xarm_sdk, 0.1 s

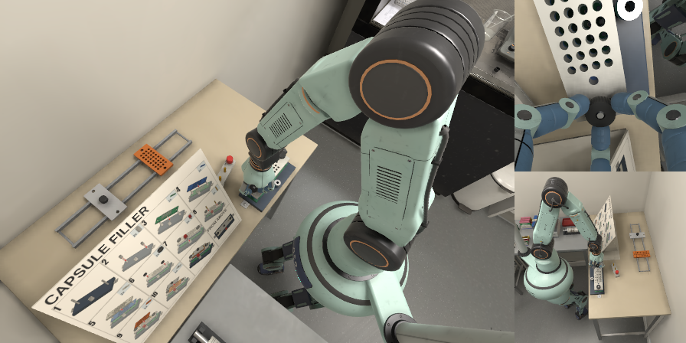R 191 -231 77, 0 0 -100, -2 100 0, 23, tips 0 -19 147, 18 9 147, -15 9 147. Base. Camera 335 93 812, -19 -45 -87, -98 17 13
arm.set_servo_cartesian([191.3, -230.8, 76.9, 179.9, 0.0, -178.7])
arm.set_gripper_position(135)
arm.move_thumb(0.0, -19.5, 146.9)
arm.move_index(18.2, 9.2, 147.2)
arm.move_middle(-15.4, 9.4, 147.2)
base.move(0.0, 0.0, 0.0)

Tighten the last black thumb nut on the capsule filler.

arm.set_servo_cartesian([191.3, -230.8, 76.9, 179.9, 0.0, -205.2])
arm.set_gripper_position(29)
arm.move_thumb(0.0, 2.5, 135.9)
arm.move_index(-8.8, -4.8, 130.2)
arm.move_middle(8.6, -5.6, 130.2)
base.move(-0.1, -0.1, 0.0)
